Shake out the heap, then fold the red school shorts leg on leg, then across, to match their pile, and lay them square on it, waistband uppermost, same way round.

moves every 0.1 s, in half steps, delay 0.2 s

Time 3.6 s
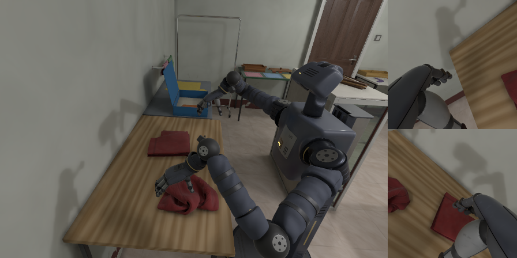C530 R527620505500600500400501501096t515488623i521606624m504606625r487607622l472604602e582606571 L489642386500600500600500499096t515512623i521394624m504394625r487393622l472396602e560637336

hold
R498504496
R497508490
R492518479
R486530467
R483542455
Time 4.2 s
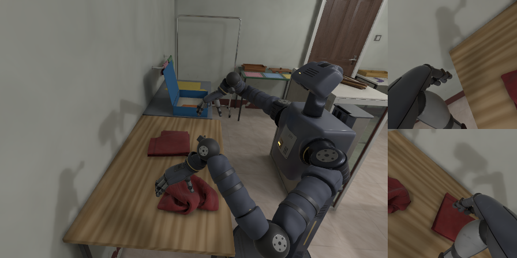C530 R525623502501600500400501501096t515488623i521606624m504606625r487607622l472604602e580606570 L489642386500600500600500499096t515512623i521394624m504394625r487393622l472396602e560637336

R480548446
R478550442
R478550442
R480552442
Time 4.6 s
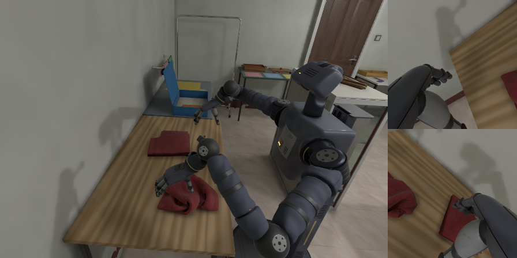C530 R521633490501600500400501501096t515488623i521606624m504606625r487607622l472604602e571610564 L489642386500600500600500499096t515512623i521394624m504394625r487393622l472396602e560637336

R480552444
R478552444500500502500
R478550442
R480548446e465520457
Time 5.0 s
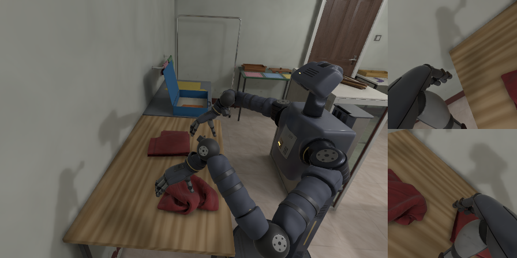C530 R516644478500600500400500501096t515488623i521606624m504606625r487607622l472604602e561615556 L489642386500600500600500499096t515512623i521394624m504394625r487393622l472396602e560637336

R482542452e471518462
R487532465e480516472
R492520477e487510481
R497510488
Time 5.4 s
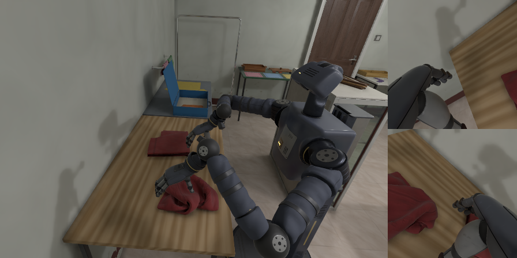C530 R513652469500600500400500501096t515488623i521606624m504606625r487607622l472604602e555620547 L489642386500600500600500499096t515512623i521394624m504394625r487393622l472396602e560637336

R500504496
hold
hold
L506506504
L513514509
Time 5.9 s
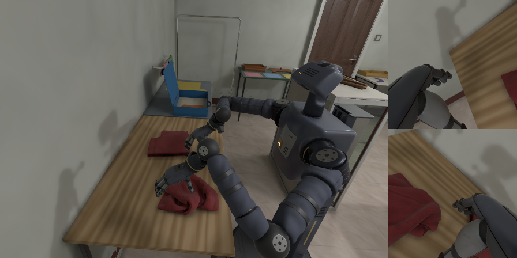C530 R513654468500600500400500501096t515488623i521606624m504606625r487607622l472604602e554620546 L489642386500600500600500499096t515512623i521394624m504394625r487393622l472396602e560637336

L525528516
L534538523
L538544525
L538544525
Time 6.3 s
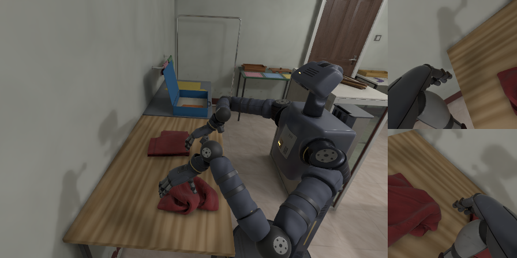C530 R513654468500600500400500501096t515488623i521606624m504606625r487607622l472604602e554620546 L494647390500600500600500499096t515512623i521394624m504394625r487393622l472396602e562640335

L538546527
L536542525
L529532518
L517520511
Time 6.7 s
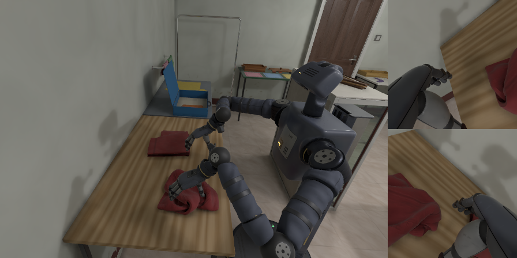C530 R513653468500600500400500501096t515488623i521606624m504606625r487607622l472604602e554620546 L503658396500600500600500499096t515512623i521394624m504394625r487393622l472396602e566646335

L508510507
hold
hold
hold
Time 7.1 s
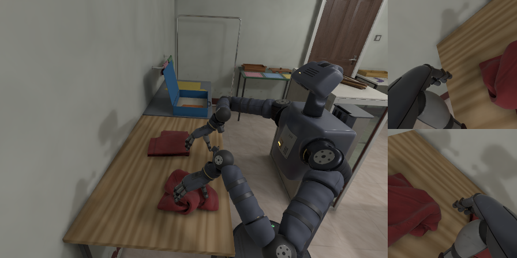C530 R513654468500600500400500501096t515488623i521606624m504606625r487607622l472604602e554620546 L504660397500600500600500499096t515512623i521394624m504394625r487393622l472396602e567648335

R492504501
R482510501
R468520502
R454530502
R446540504
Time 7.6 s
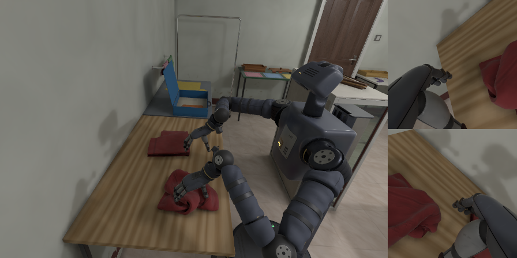C530 R509656468500600500400500501096t515488623i521606624m504606625r487607622l472604602e554621546 L504660397500600500600500499096t515512623i521394624m504394625r487393622l472396602e567647335

R444548504
R446554504
R452558504e497520488
R458560501e497520488
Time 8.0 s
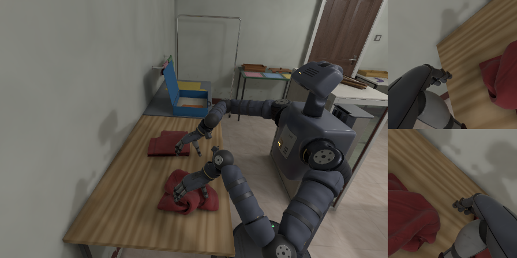C530 R497666469500600500400500501096t515488623i521606624m504606625r487607622l472604602e553626543 L504660397500600500600500499096t515512623i521394624m504394625r487393622l472396602e567647335

R462562501e497524486
R470568502e501528488
R478570500
R488566499
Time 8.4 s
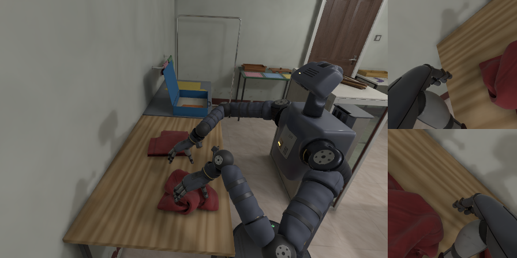C530 R489679469500600500400500501096t515488623i521606624m504606625r487607622l472604602e553631540 L504660397500600500600500499096t515512623i521394624m504394625r487393622l472396602e567648335

R496558500 L502500500
R500540500
R502526500
hold
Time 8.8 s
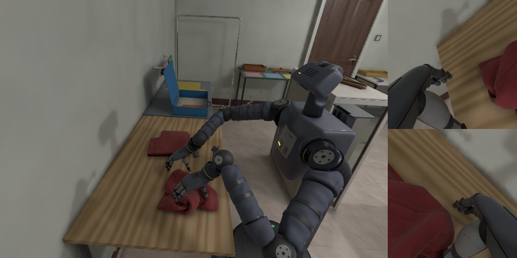C530 R487692469500600500400500501096t515488623i521606624m504606625r487607622l472604602e554637539 L504660397500600500600500499096t515512623i521394624m504394625r487393622l472396602e567648335

R500504500
hold
hold
Rt500504501i500496501m500496500r500496500l500497502
Rm500495500r500495500
